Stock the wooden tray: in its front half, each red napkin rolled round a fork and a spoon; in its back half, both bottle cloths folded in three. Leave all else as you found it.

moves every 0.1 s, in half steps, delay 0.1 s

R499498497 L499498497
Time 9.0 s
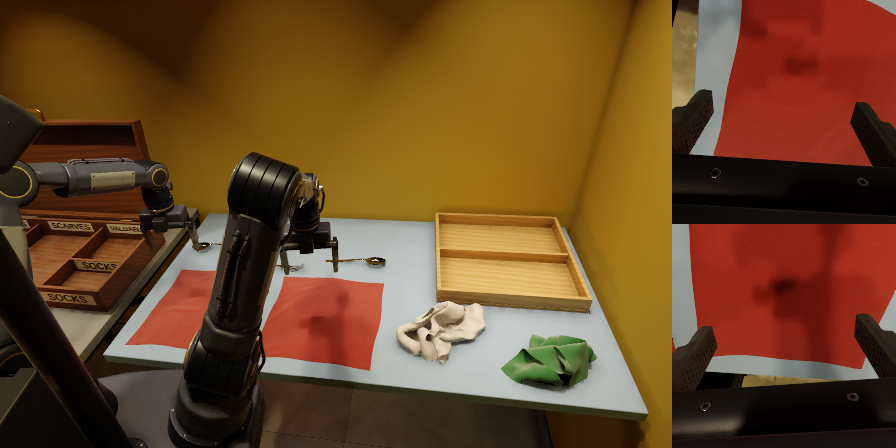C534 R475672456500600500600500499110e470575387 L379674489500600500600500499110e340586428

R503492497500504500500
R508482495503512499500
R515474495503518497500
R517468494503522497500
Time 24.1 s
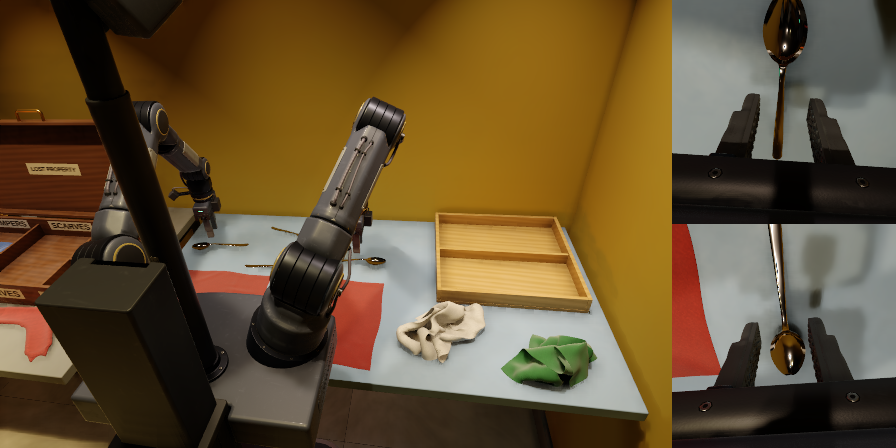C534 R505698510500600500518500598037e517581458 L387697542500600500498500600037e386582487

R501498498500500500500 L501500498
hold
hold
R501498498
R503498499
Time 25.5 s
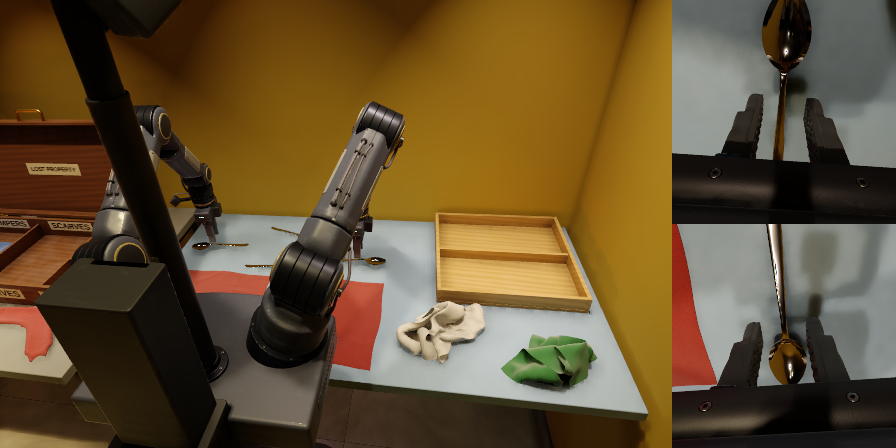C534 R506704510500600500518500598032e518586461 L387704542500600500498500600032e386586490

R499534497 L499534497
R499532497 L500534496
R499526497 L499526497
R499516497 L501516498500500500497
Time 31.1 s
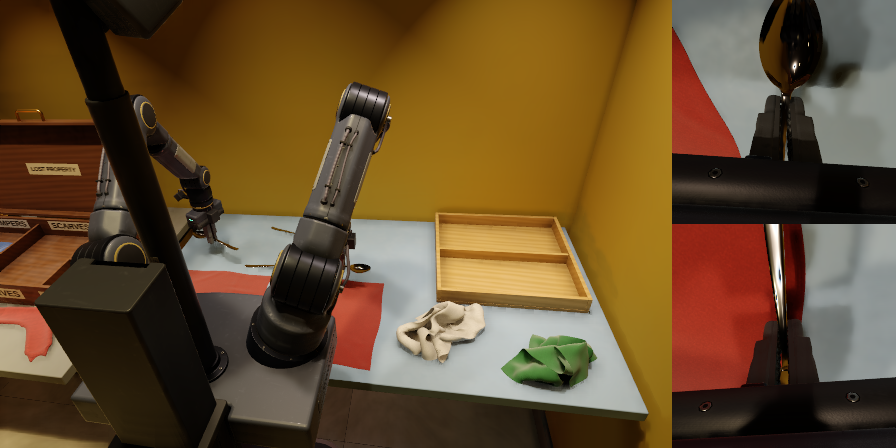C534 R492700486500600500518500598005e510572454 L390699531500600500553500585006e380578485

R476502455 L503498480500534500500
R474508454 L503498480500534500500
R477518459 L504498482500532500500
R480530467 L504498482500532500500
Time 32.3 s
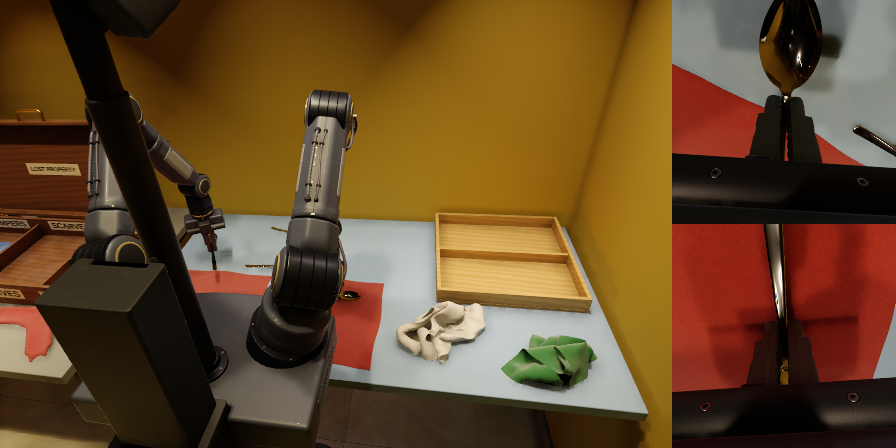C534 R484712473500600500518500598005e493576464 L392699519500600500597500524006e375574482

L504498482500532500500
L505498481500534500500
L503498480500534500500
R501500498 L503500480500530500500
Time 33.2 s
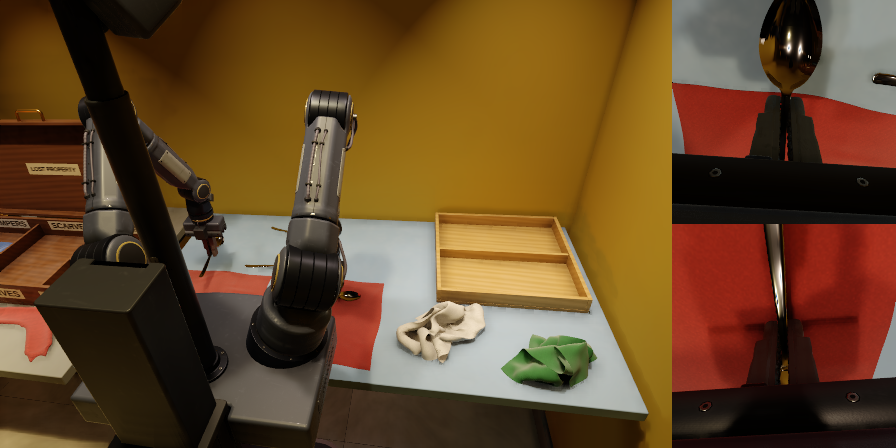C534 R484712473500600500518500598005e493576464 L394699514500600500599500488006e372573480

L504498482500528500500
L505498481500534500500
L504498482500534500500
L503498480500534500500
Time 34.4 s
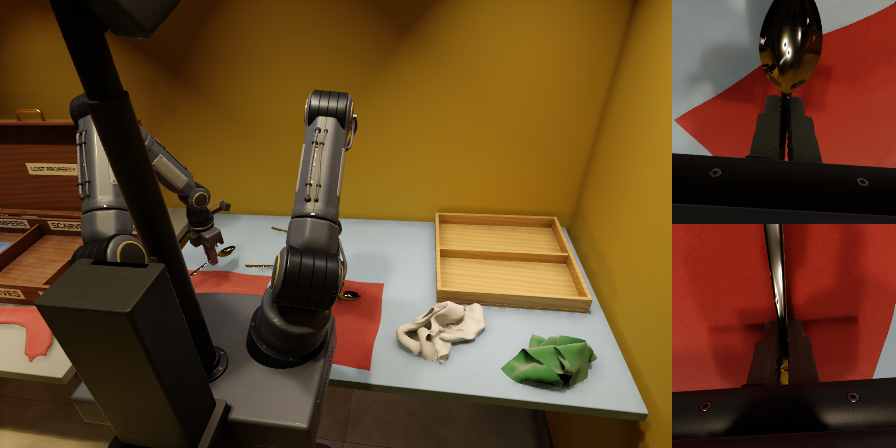C534 R484712473500600500518500598005e493576464 L396699503500600500567500426006e369571478

L505498481500532500500
L505500481501532498500
L503500480501532498500
L504498478500534500500
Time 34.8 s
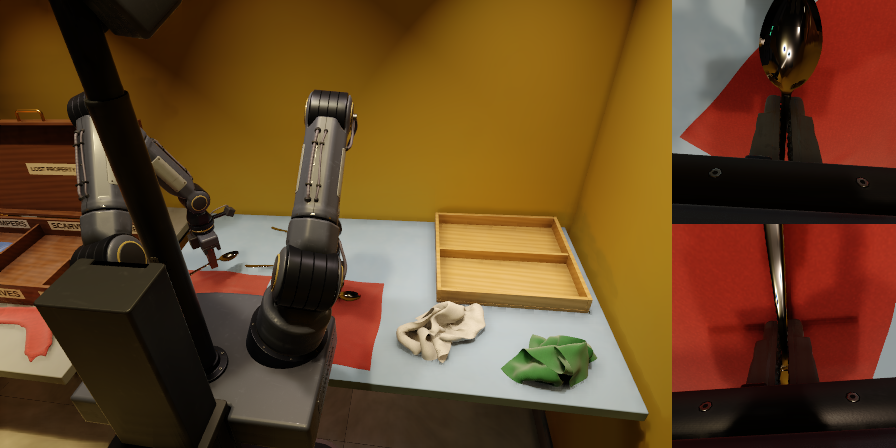C534 R484712473500600500518500598005e493576464 L397699499501600500547500411006e368571478

L505498481502534501500
L505498481500534500500
L505500481500532500500
L504502478500532500500
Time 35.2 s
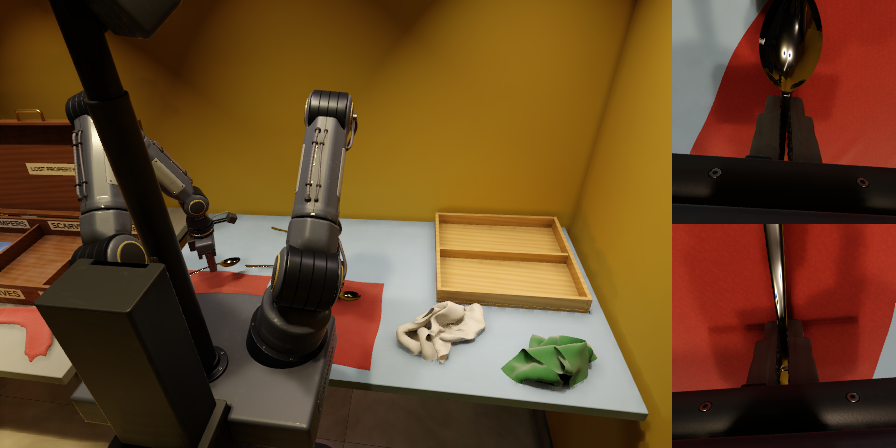C534 R484712473500600500518500598005e493576464 L398699496500600500526500403006e368570477

L506504479500534500500e498506506
L505510481500534500500e501510509
L505518481500532500500e510512514
L505532481500530500500e523522524
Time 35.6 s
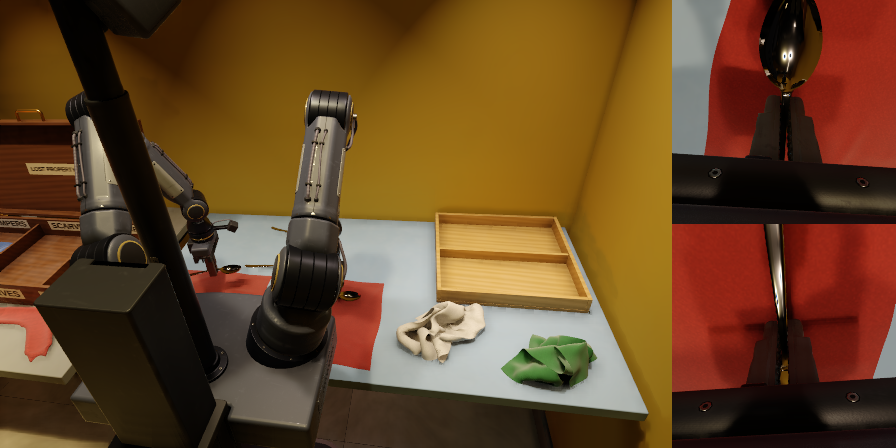C534 R484712473500600500518500598005e493576464 L399700491500600500500500400006e368571478

L504544482500526500500e536530530
L502548488500514500500e539532532
L501540496e535528526
L498522499e520518514
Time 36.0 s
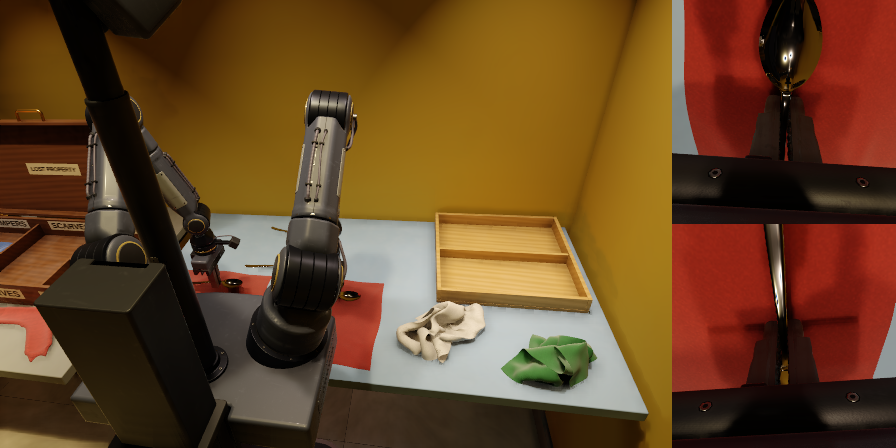C534 R484712473500600500518500598005e493576464 L400709488500600500482500402006e374577484

L498506499502500501500e507506505
hold
hold
hold
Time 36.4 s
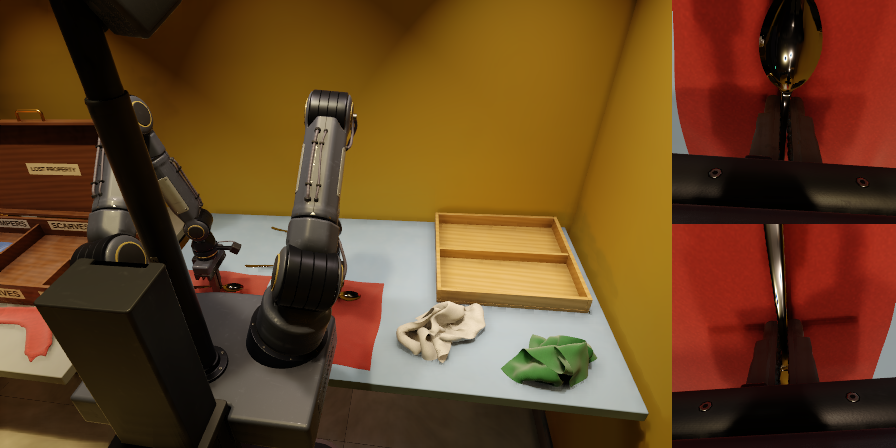C534 R484712473500600500518500598005e493576464 L400712488500600500482500402006e377579486

hold
hold
L503500499
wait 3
R499498497500500500523 L499498497500500500523
hold
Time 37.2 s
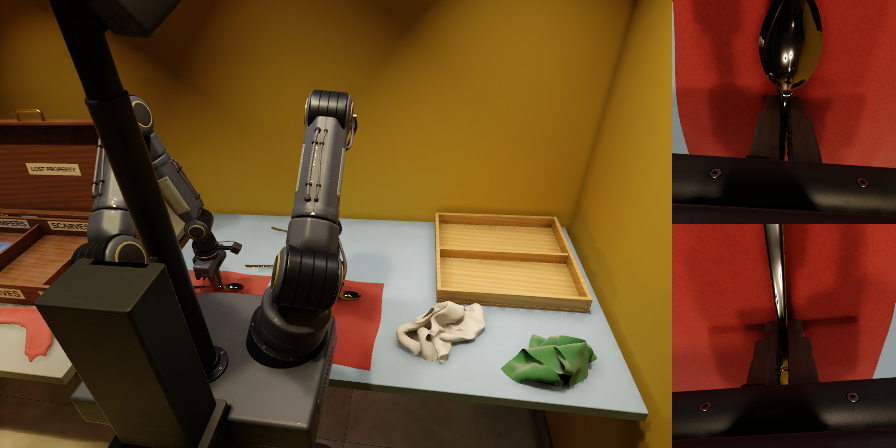C534 R484712473500600500518500598005e493576464 L400712489500600500482500402006e378579486

hold
L501500498
hold
R500500500
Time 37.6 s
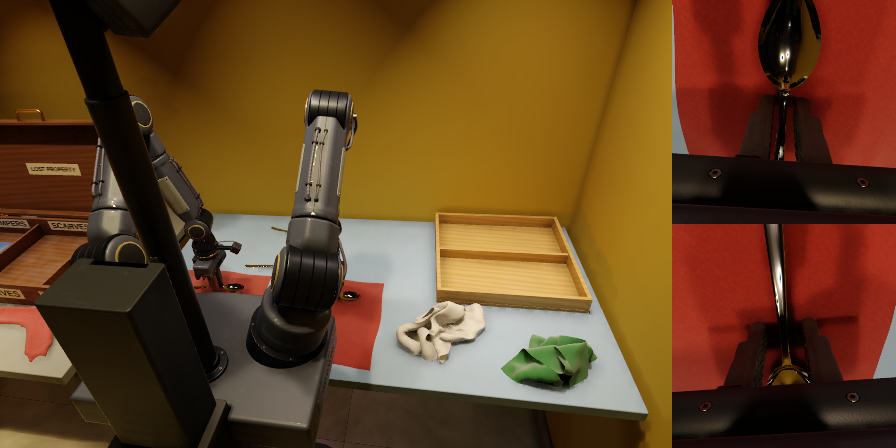C534 R484712473500600500518500598028e493576464 L400712489500600500482500402028e377579486

hold
hold
hold
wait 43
R499486497 L499488497
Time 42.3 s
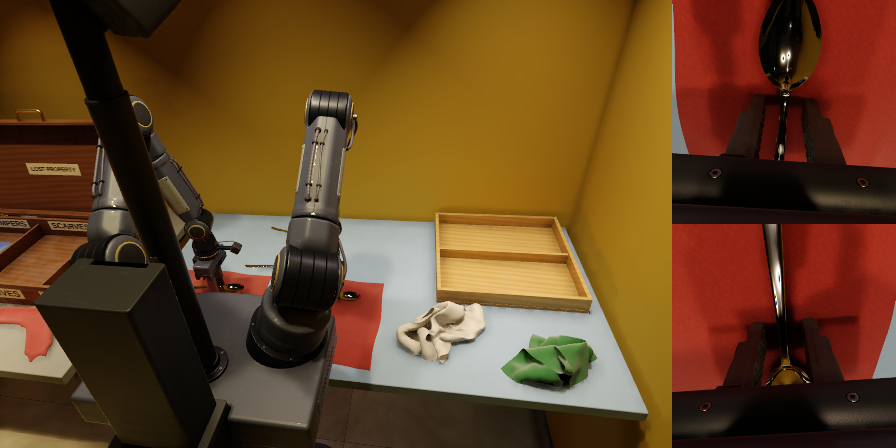C534 R484712473500600500518500598028e493576464 L400712489500600500482500402029e377579486

R498470499 L499476497
R492454504 L496462499
R483446511 L495454502
R466458523 L485454511500502500500
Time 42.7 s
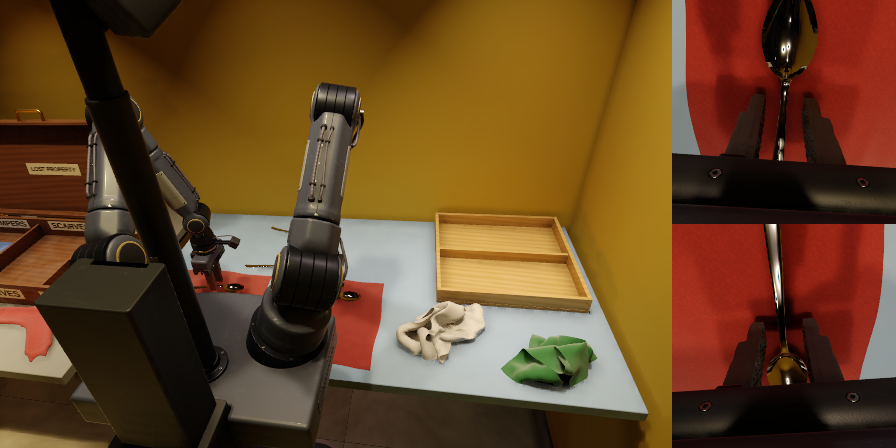C534 R483705474500600500518500598028e496572460 L400706489500600500482500402029e373576483

R451480535 L477462521
R444492541 L471472532500504500500
R443494543 L469480537500506500500
R444496541 L469486537
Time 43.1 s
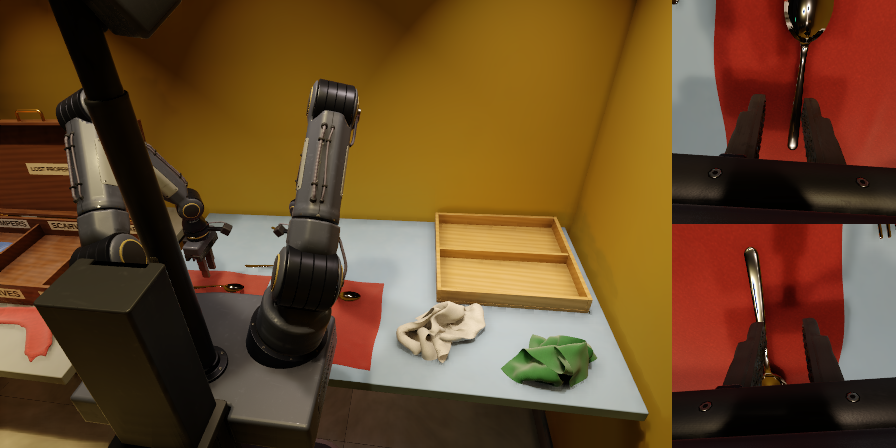C534 R472701482500600499518501598028e495570458 L395699494500600500480500402029e362571477

R444496541 L470488540500504500500
R444496541 L471490543500506500500
R445496539 L473492543500508500500
R446496542 L475492544502508501500
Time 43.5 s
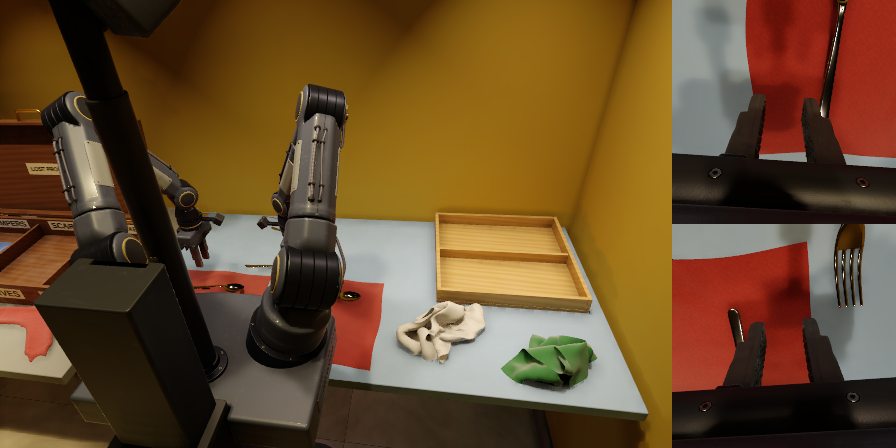C534 R460700492500600499518501598028e489574463 L388697504500600500476500403029e355573476

R445498544502500501500 L479492545502506501500
R445498544 L486492548500506500500
R443500543 L494492551500508500500
R448510542 L497494552500510500500
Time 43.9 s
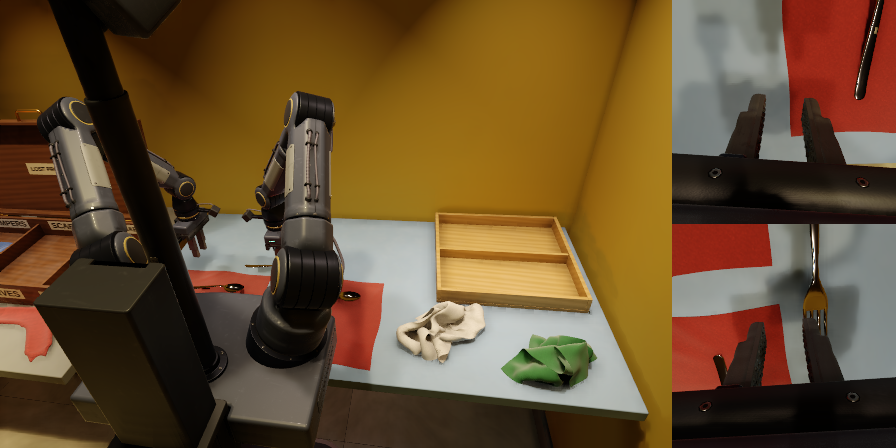C534 R446700503500600500518500598028e481580468 L384695516500600500469500405029e350577477

R454522538 L501494549500510500500
R465540530 L502494552502510501500
R480552518 L504496553502508501500
R493548506 L506496551502508501500
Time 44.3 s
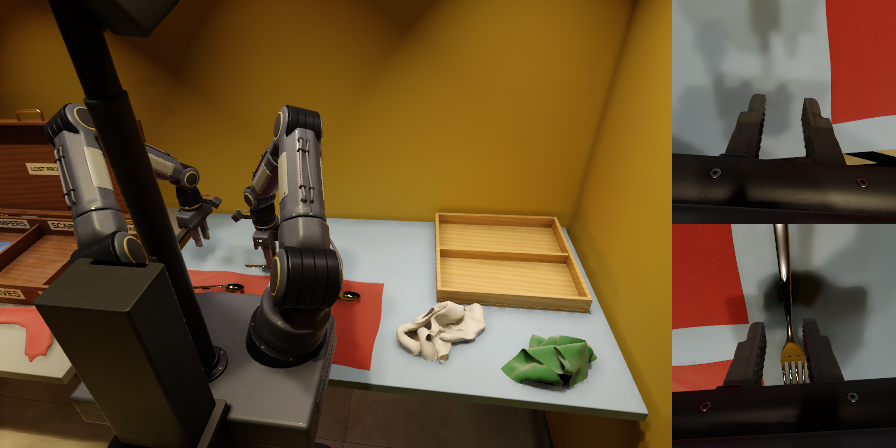C534 R439707510500600500518500598028e475587473 L384694526500600500463500407029e350581480

R498532499 L506496547500510500500
R501516496 L507496539500508500500
R503504499 L505498526502504501500
L504498512
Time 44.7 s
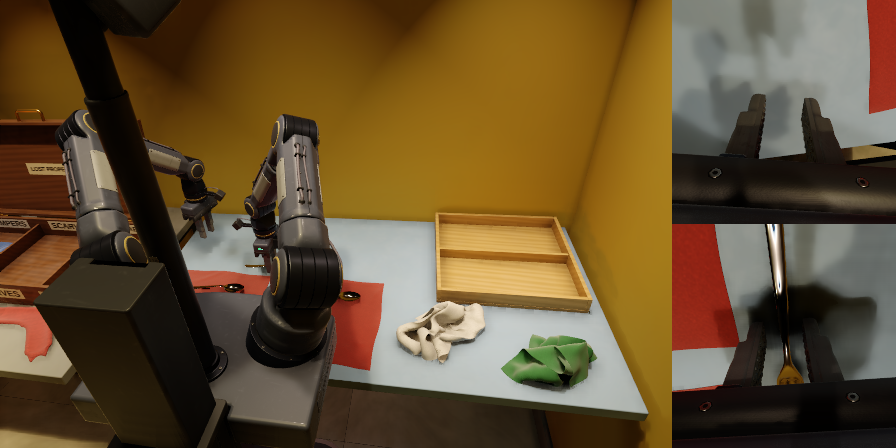C534 R438713510500600500518500598028e473592475 L385694536500600500458500409029e351586484

hold
L501498498500500500500
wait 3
L503498497
R503500497
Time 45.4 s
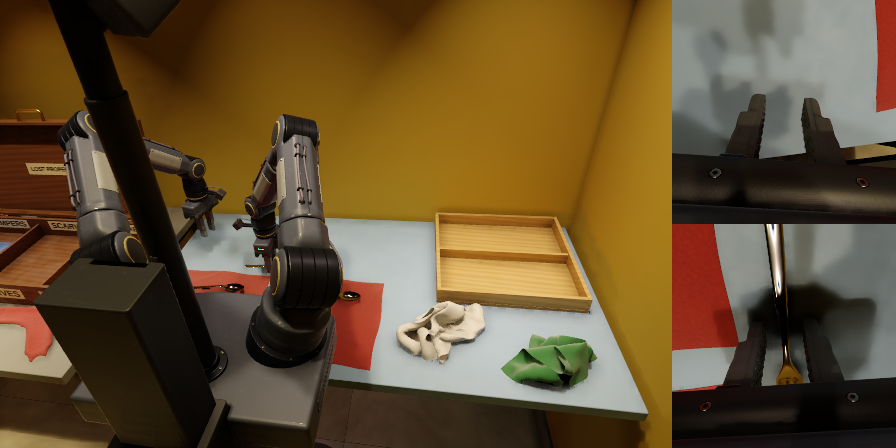C534 R438713510500600500518500598028e473592475 L386694537500600500457500410029e352587485

hold
hold
hold
R503500497500500500492
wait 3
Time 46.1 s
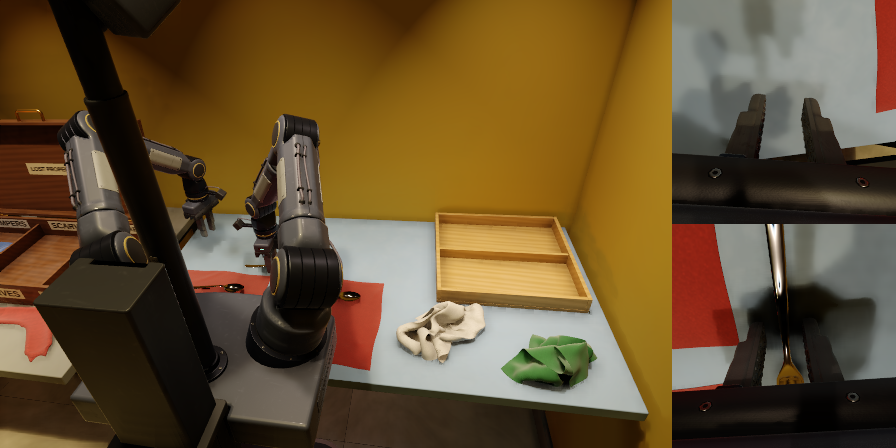C534 R439713510500600500518500598023e473592475 L386694537500600500457500410029e352587485

R501500498500500500492
hold
R501500498500500500495
hold
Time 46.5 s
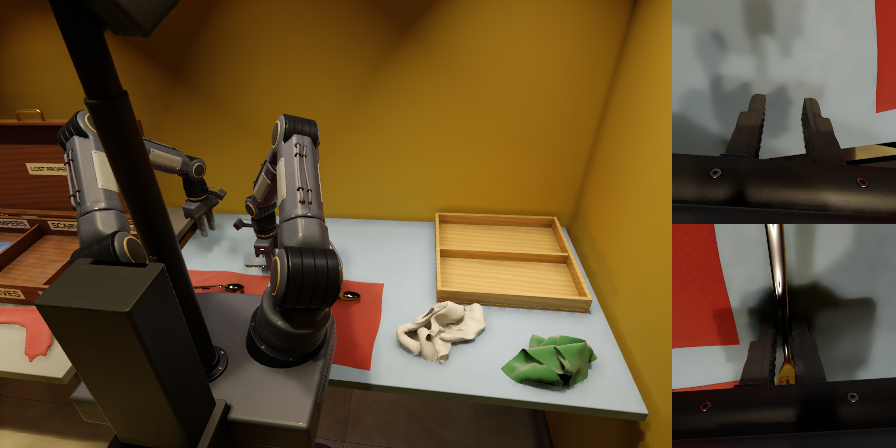C534 R439713510500600500518500598007e473592475 L386694537500600500457500410029e352587485

R501500498500500500497
hold
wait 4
R501484496
R504468495
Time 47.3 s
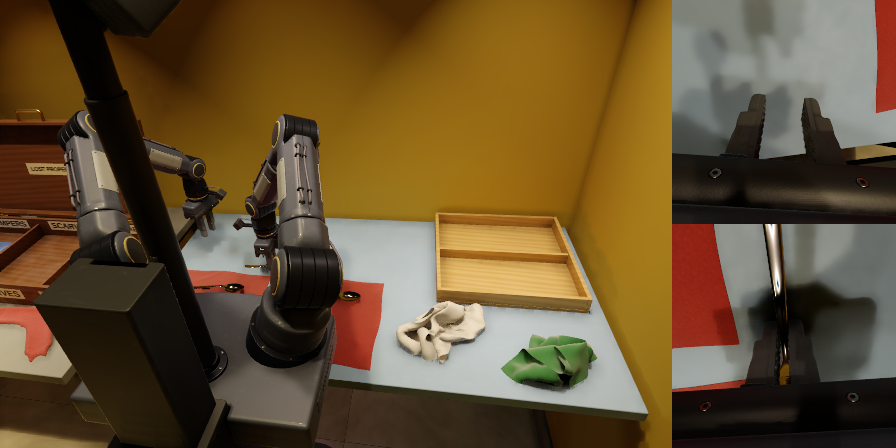C534 R439713510500600500518500598006e473592475 L386694537500600500457500410029e352587485

R509450488
R519444477
R538458467
R556478459 L503498499
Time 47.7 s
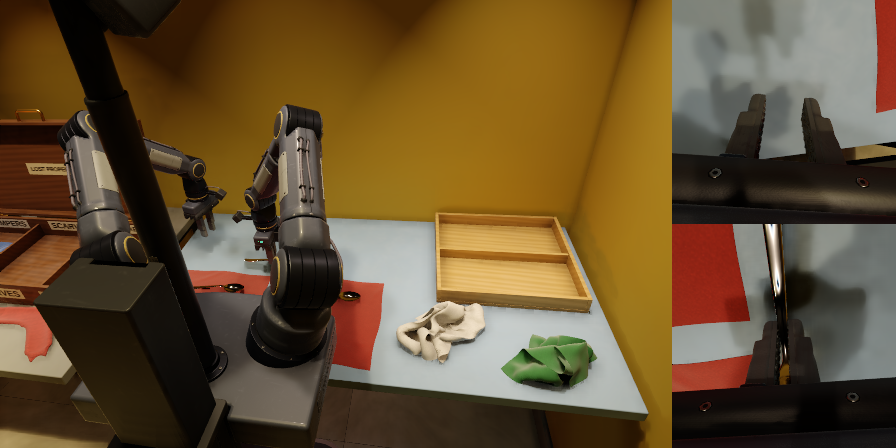C534 R441704508500600500518500598006e476585471 L386694537500600500457500410029e352587485

R566490456 L515498501500502500500
R565492458 L530498505
R566494456 L548498509500504500500
R564496454 L562500512500506500500
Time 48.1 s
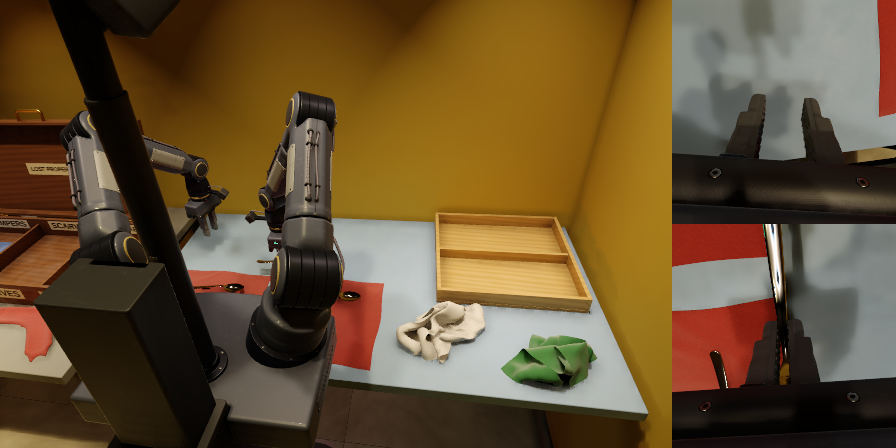C534 R454700499500600500518500598006e485577466 L389694538500600500457500410029e354587486

R564496454 L570500513502506501500
R563496453 L570502513502506501500
R563498451 L569502515500506500500
R558500449 L567502515500506500500
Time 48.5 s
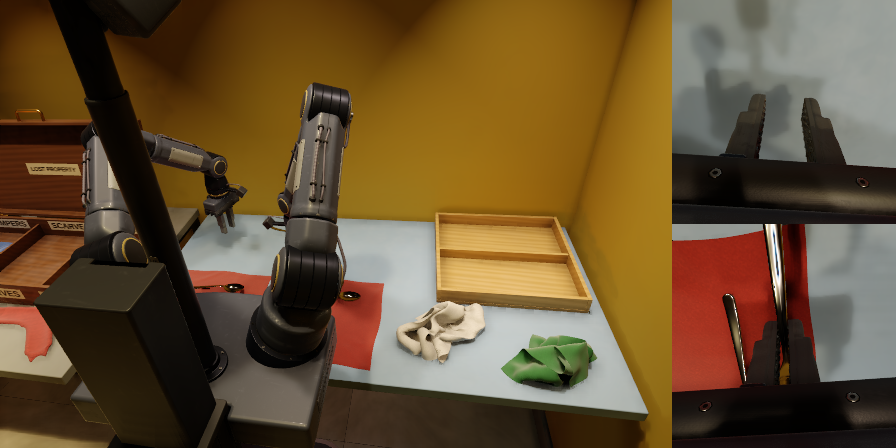C534 R467700489500600500518500598006e493572461 L403694541500600500453500412029e363590491

R552506447 L567504515
R546512447 L569504515501504498500
R531516456 L566506516501506498500e542534518
R518518470 L566506516e547536518
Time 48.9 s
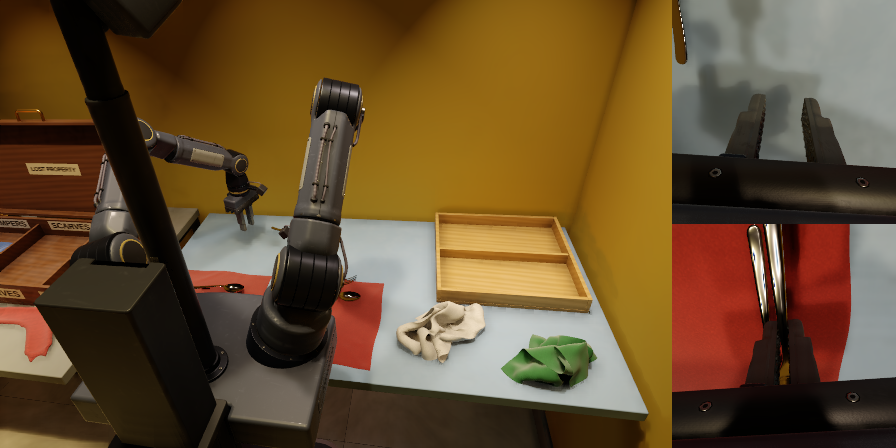C534 R480702476500600500518500598006e497569457 L420696545500600500449500414029e375597496

R506512485 L565508514500504500500
R502502494 L565508516
L566510516502504501500
L565514516
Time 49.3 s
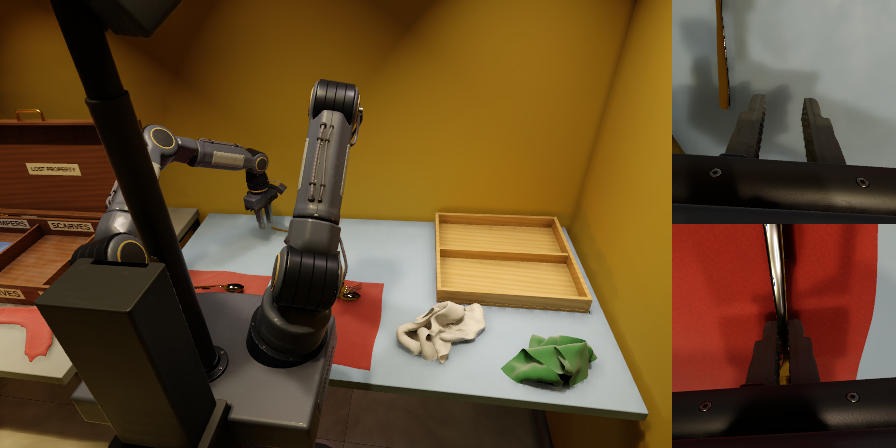C534 R481704474500600500518500598006e496570458 L434698549500600499447500415029e387605498

L565520516
L558526515500502500500
L541540511
L524552505
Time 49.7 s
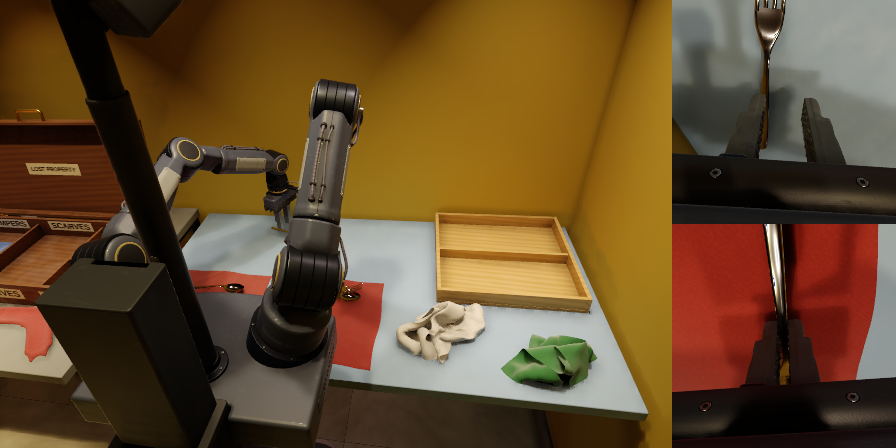C534 R481704474500600500518500598006e496570458 L447702552500600500445499416029e398613499

L508548501
L502534501
L498516499
hold
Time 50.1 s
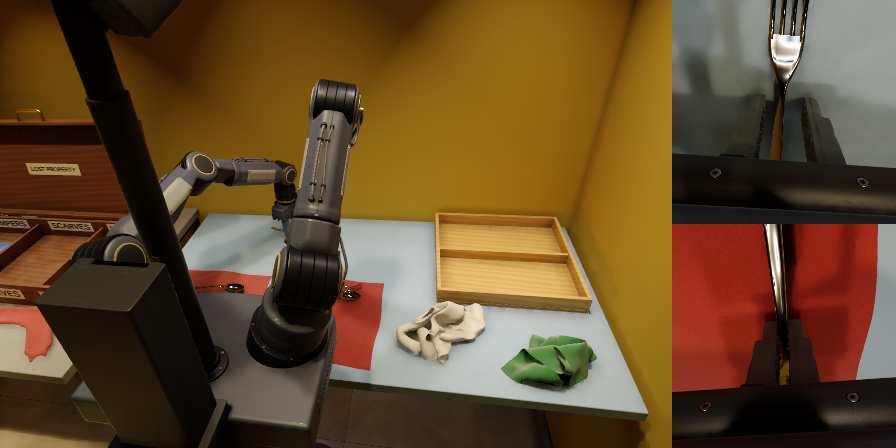C534 R481704474500600500518500598006e496570458 L450712553500600500445499417029e403622499

hold
hold
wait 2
R496500499 L496498499
hold
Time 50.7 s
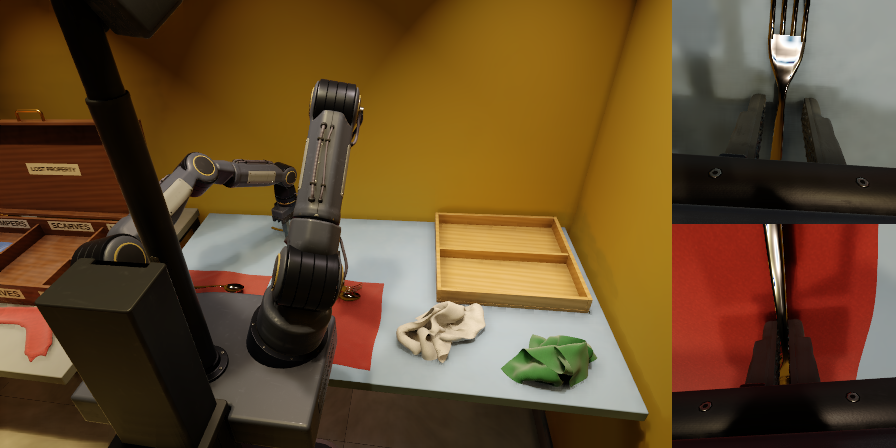C534 R481704474500600500518500598006e496570458 L450713553500600500445500417029e403622499

hold
hold
R501502498 L501500498
R501506498 L502500501501502498492
R499512497
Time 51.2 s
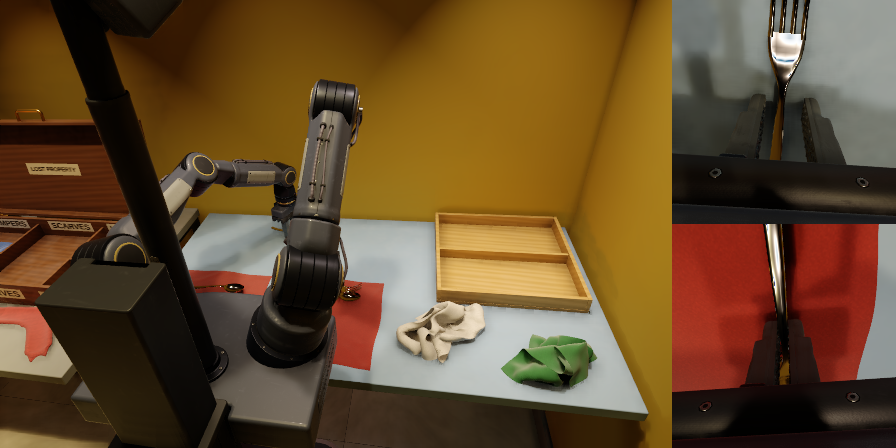C534 R481704474500600500518500598006e496570458 L450713553500600500445500417029e403622499

R499514497 L500498500500500500500
R501516498
R501516498 L499498497500500500492
R498512499
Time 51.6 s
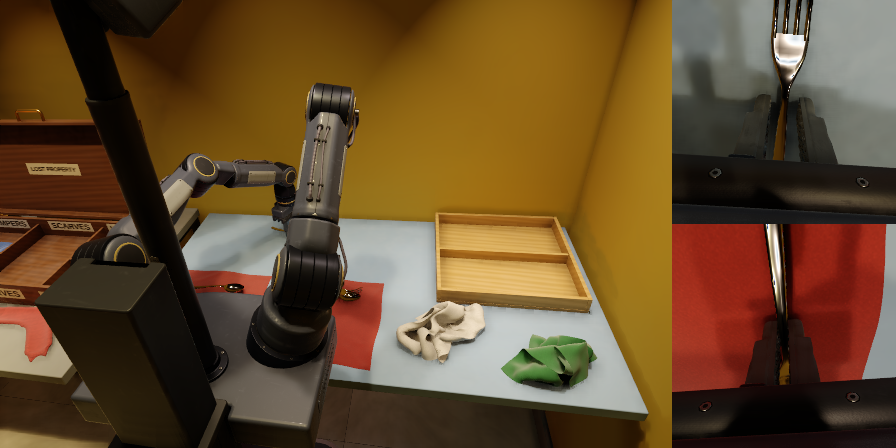C534 R481708474500600500518500598006e494573461 L450713554500600500444500417021e403623499

R499508497 L499498497502500501495
hold
L501498498500500500497
hold
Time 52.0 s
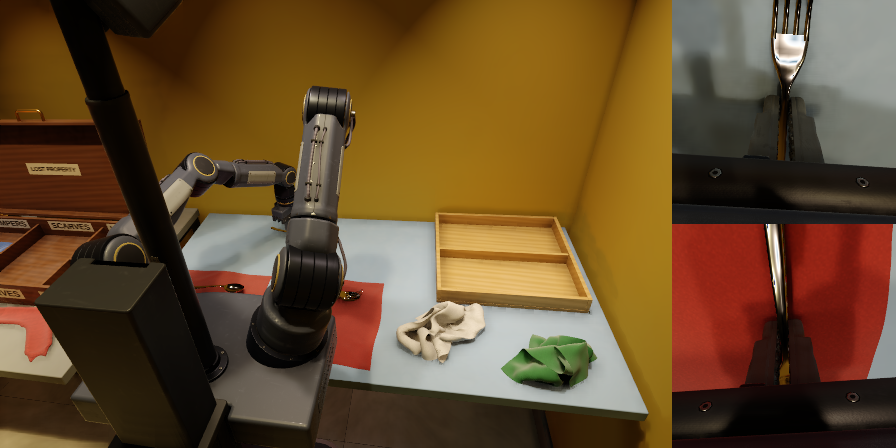C534 R481709474500600500518500598007e492574462 L450713553500600500444500417007e403622499

hold
hold
R501502498500500500507 L498484495
L495468492
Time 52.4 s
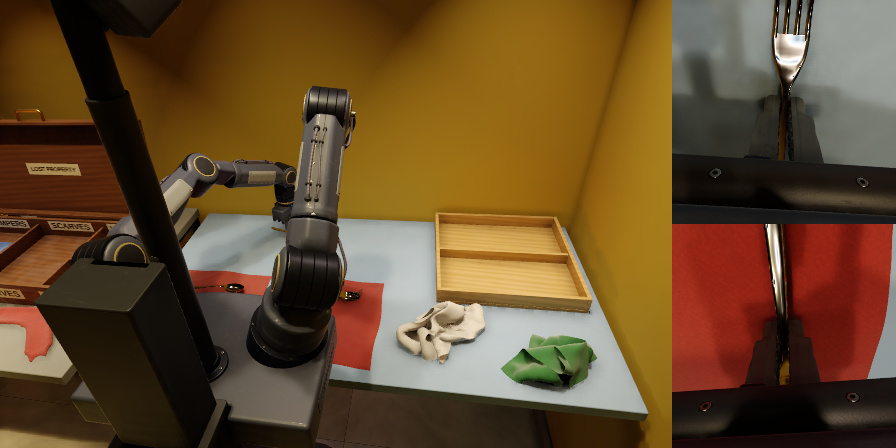C534 R481709474500600500518500598007e492574462 L450713553500600500444500417007e403623499

L486450486
R498500499 L478446474
L466456460500496500500
L456476445500492500500e442442495
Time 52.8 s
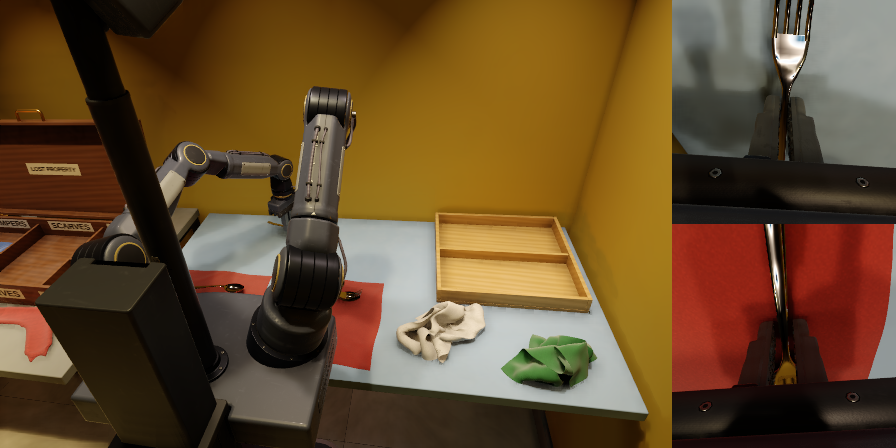C534 R481710474500600500518500598014e492574463 L447703549500600501445500417007e395608498

L452488439500490500500
L452492439498488499500
R501492498 L452494441498488499500
R501484498 L450494439498488499500
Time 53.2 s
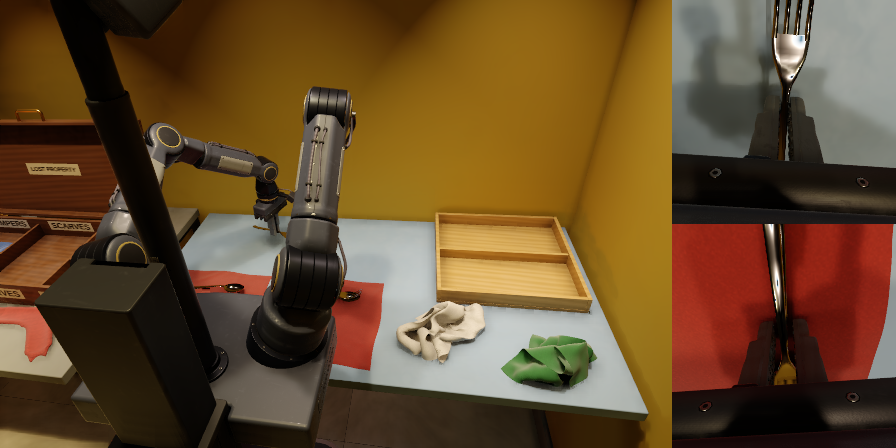C534 R481710474500600500518500598014e492574462 L438700538500600501451501413007e386599497

R501474496 L452494439500488500500
R503466497500500500504 L452494439500486500500
R504464500 L452496439500486500500
R506464500500500500508 L452496439497488501500
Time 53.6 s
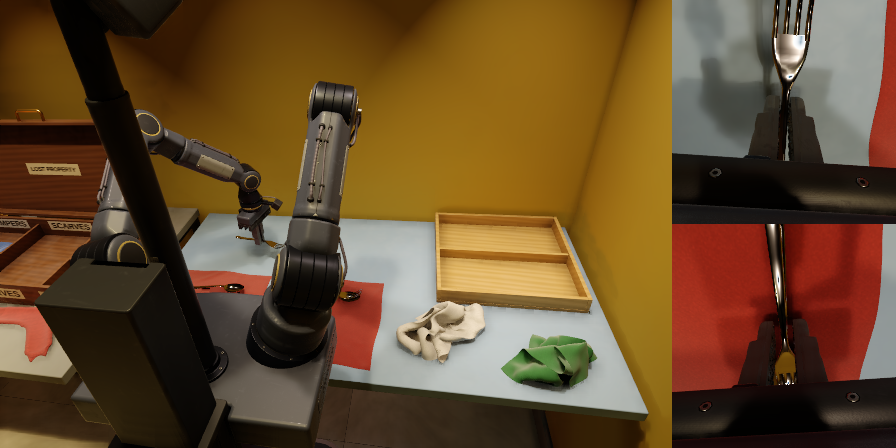C534 R482704474500600500518500598014e498569456 L426699524500600501461501408007e376587491

R509466505 L450496439497488501500
R514468509500500500514 L450496439500488500500
R517470513 L452498439500488500500
R517474513500500500516 L454498440500488500500
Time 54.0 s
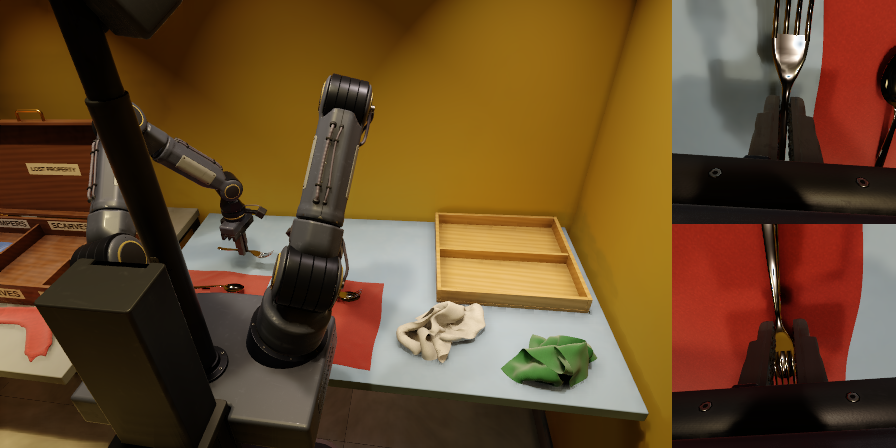C534 R484697475500600500518500598014e502566451 L416699513500600501468501405007e372581487

R515480512 L452498439500488500500
R512486509 L452498439498488499500
R505494504 L454500440498490499500
L453506442499492502500
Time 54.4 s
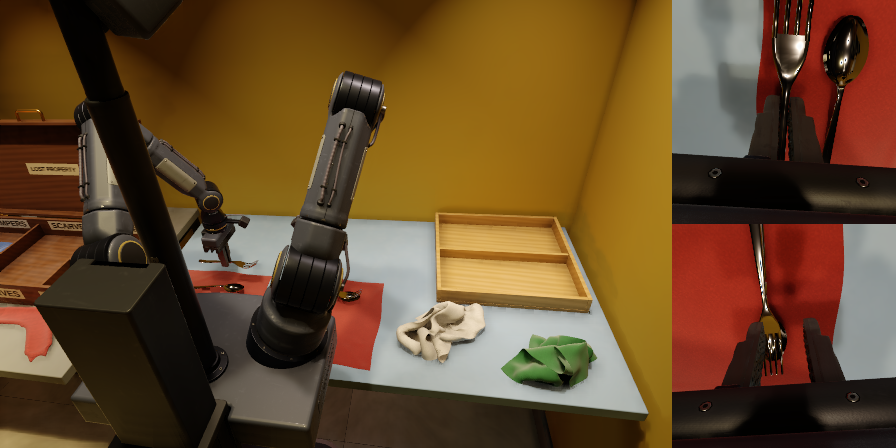C534 R487693478500600500518500598030e507565447 L406699500501600500477501403007e368574481

L461526451499494502500
L473544464
L485548477e528526528
L496536492e522524526
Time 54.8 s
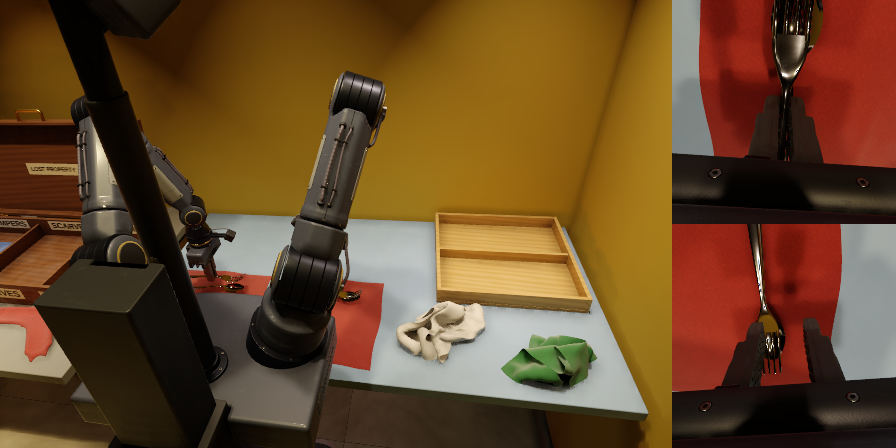C534 R487693478500600500518500598030e507565447 L397704490500600500482500402007e370573480

L499518497
L501504498
hold
hold
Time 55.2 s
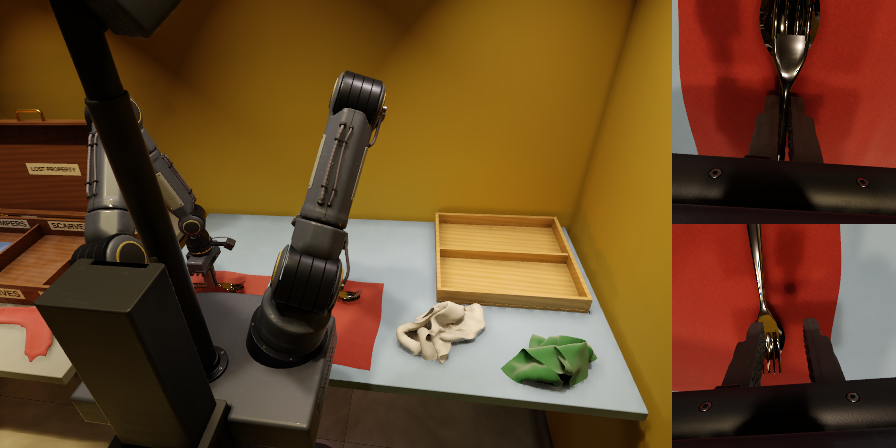C534 R487693478500600500518500598030e507565447 L397709489500600500482500402007e373576483

L499502497500500500507
L499504497
hold
hold
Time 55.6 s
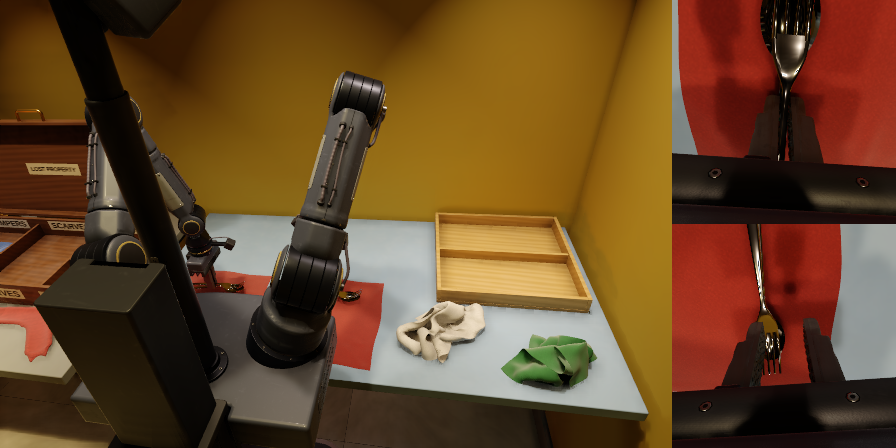C534 R487693478500600500518500598030e507565447 L397709489500600500482500402014e373576483

hold
hold
L501492498
L501482498
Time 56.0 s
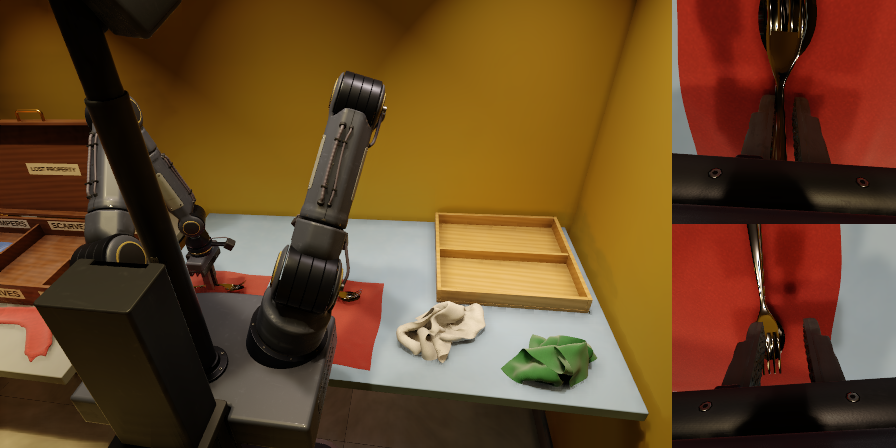C534 R487693478500600500518500598030e507565447 L397709489500600500482500402014e373576483

L498466499500500500503
L498454499500500500506
L492454505
L486458514500500500510
